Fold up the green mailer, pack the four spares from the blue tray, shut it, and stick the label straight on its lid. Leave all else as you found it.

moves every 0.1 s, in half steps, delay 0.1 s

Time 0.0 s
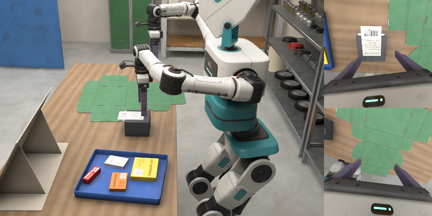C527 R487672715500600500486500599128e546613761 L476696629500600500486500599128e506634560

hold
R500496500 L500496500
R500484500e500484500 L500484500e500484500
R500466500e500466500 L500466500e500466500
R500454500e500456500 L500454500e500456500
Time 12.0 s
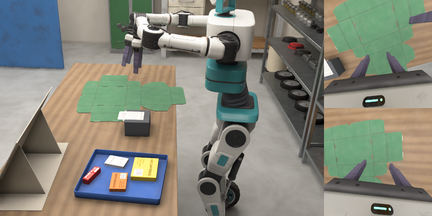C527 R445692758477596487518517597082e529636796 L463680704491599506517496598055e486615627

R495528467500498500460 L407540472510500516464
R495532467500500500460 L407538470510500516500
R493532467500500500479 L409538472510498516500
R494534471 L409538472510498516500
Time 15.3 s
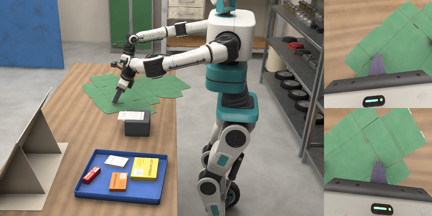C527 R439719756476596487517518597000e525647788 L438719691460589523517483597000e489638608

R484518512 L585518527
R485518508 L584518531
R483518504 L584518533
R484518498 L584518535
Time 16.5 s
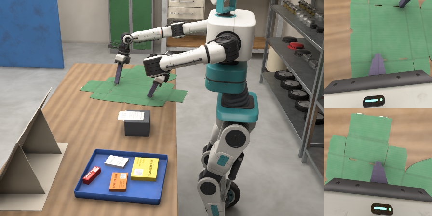C527 R431719754476596487517517597000e520646780 L482719712461589523517482597000e489644625

L512518502
hold
hold
R505500497 L506500499
R514482500 L498482498
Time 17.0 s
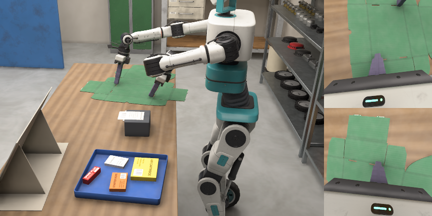C527 R431719754476596487517517597000e520646780 L483719713461589523517482597000e489644627

R535470507498500498500 L467466493
R559466511 L441462487500500502500
R577474511498500498500 L421472486
R588484509 L409484488502500502500
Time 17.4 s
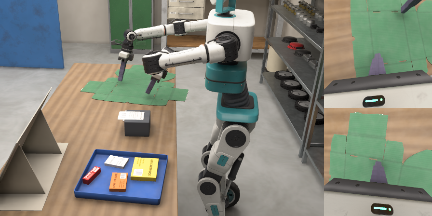C527 R439714755477596487517517597000e525644789 L477713711462590523517483597000e488639623

R593490502499498496500 L402492495502500502500
R596494494499498494500 L402494504499500504500
R597500486 L403496514501498504500
R594502478499500494500 L406498522501498504500
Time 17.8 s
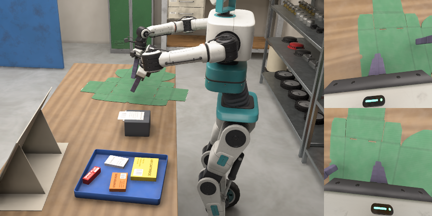C527 R459711756479597487517517597000e538643802 L456711710460589523517483597000e487636621

R590504467 L410502531501500504500
R585508462499498496500 L413506540501500504500
R577514461499498496500 L423514541501500504500
R566522463 L436522539
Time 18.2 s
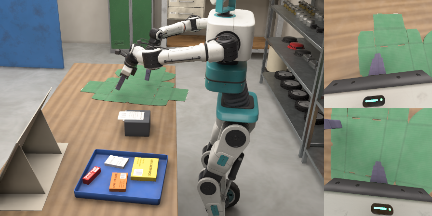C527 R478712749481597486517517597000e547643808 L435711717458588523517482597000e487637631

R543530472499500496500 L457530528499500504500
R523536483 L480536515
R509534493 L493536507
R502528498 L500530500
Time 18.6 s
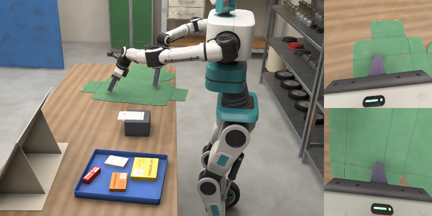C527 R488718743483597486517517597000e550646809 L425717723457587523517483597000e490641643

R499518508 L507518491
R495518518 L513518480
R489518531 L523518465
R484518542 L533518454
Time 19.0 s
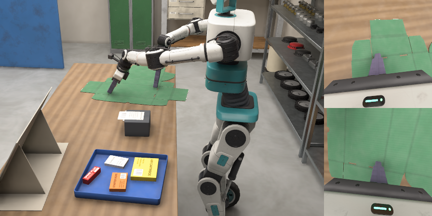C527 R488720744483597485517518597000e551647809 L426719721455586524518482597000e490642641

R475518547 L544518448
R466518550 L555518443
R461518545 L563518445
R456518538 L566518447
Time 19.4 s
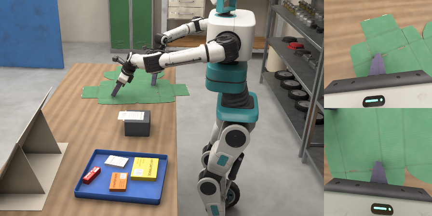C527 R484720752484597484517518597000e552645810 L433718710454586524518482597000e488641626

R453518529 L570518452
R450518523 L575518457
R447518514 L579518461
R447518506 L580518465
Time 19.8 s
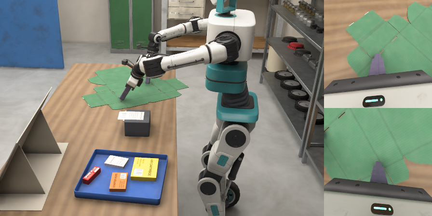C527 R475720757484598485517518597000e549645808 L446718700454585524518483597000e489640613

R444518498 L581518472
R443518489 L582518476
R444518480 L582518480
R446518472 L581518484
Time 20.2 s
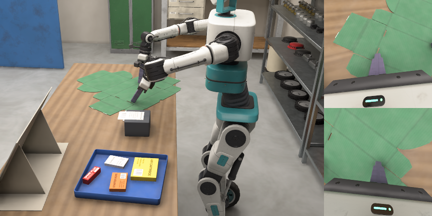C527 R464720757484598486517517597000e540646803 L462718693454586524518483597000e491641605

R452518469 L572518489
R460518468 L562518493
R472518474 L547518497
R481518481 L535518499
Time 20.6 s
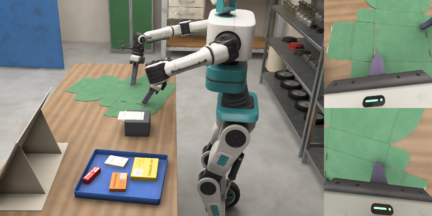C527 R455720752484598486517517597000e532647795 L476719690454586523518483597000e492643603

R488518488 L522518499
hold
hold
R499506496498500500540 L512496500499500492518
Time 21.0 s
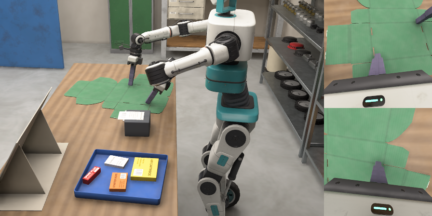C527 R452720750484598486517517597000e530647793 L479719690454586524518483597000e492644604

R499494492500500500540 L518476503498500490500
R502480488502500498540 L529460510494500485500
R504470484505500497540 L548458517489500476500
R506464477505500493540 L562474519485500467500
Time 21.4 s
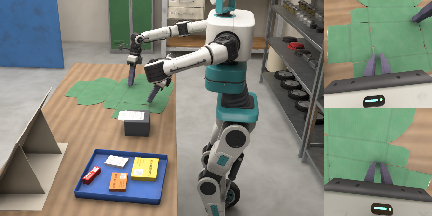C527 R452718748485598487517516597030e529646792 L483714691461589522516484597018e490641605

R509468469507500491540 L565492522483500465500
R510478463510500489540 L567498522483500465500
R512492459510500487522 L569498522485500465500
R512502463510500487500 L565500522487500468500
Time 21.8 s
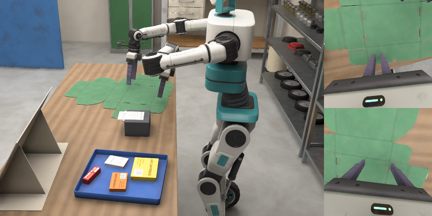C527 R454711741491599492518509598108e524642787 L497710696484598510513492599018e488638617

R509508469510500489500 L558504519486500472500
R506510477507500493500 L544512515489500478500
R504512484505500495500 L529520510494500485500
R503510492 L514516504
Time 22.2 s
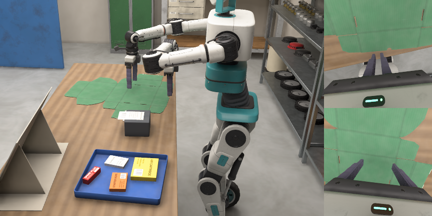C527 R456712735499600499519501598110e518642779 L510711700505600500512499599018e488641627

L504506501500500498500
hold
hold
R502518498500498500500 L502516502500498500500
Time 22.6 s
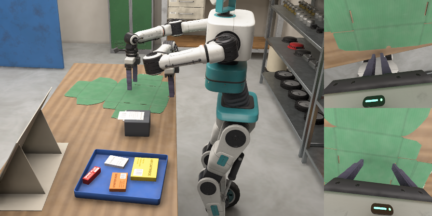C527 R457713734500600500519500598110e518642777 L512713701509600499512500599018e488642628

R502534498 L505530505500496500500
R502536500500498500500 L503532505
R502528500 L498526502
R508526501 L494520501
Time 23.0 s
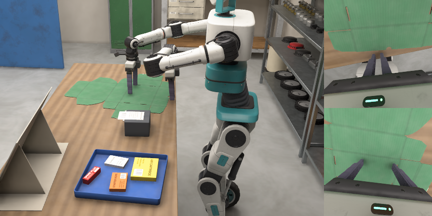C527 R457720733500600500517500598110e518644777 L512719701509600499511500599018e489645629

R512526502 L492512501
R512528502 L486504502
L481500503
L483500504
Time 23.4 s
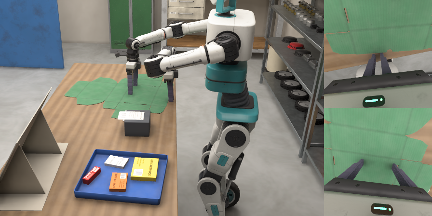C527 R457720733498600500517500598109e519645777 L510721702509600499511500599018e489646629

L485498504
L485496504512498502500
L485494504524496502500
L485492504528496502500
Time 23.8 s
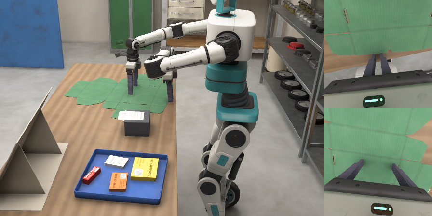C527 R457720733498600500517500598109e519645777 L510720702510599505511494599018e489646627

L485492504528496502500
L485492504528496502500
L485494504526498502500
R514528502 L485496504518504505500
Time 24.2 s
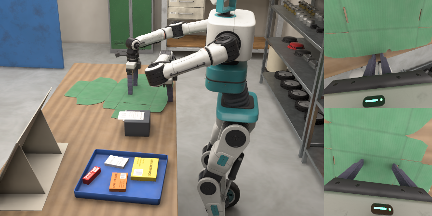C527 R457720733498600500517500598109e519645777 L510719702511596525509474596018e491649612

L484496502507512505500
L486496500503518507500
L488498498502518510500
L488498502505512521500
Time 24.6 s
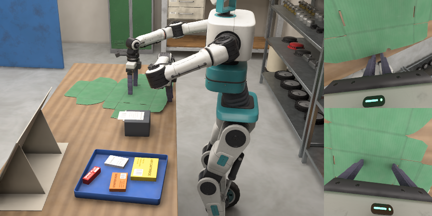C527 R457720733498600500517500598109e519645777 L510719701512595529520469593018e492649608

L487496506506504527500
L487494506506500525500
L487492506505500521500
L485488506507498523500
